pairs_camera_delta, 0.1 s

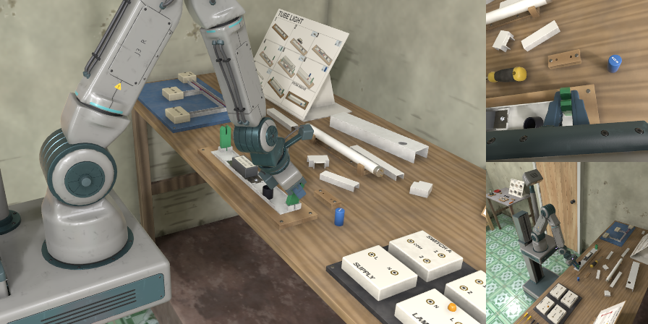R 122 62 1269, 44 51 74, 46 58 -68, 12. Base. Camera 1528, 1 -90 -44

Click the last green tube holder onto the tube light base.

position x=+4 y=+2 z=+1 rotation rx=-0.4 ry=+0.1 rz=-0.2 grip=-11 | base forward=+0 left=+0 turn_left=+0.0
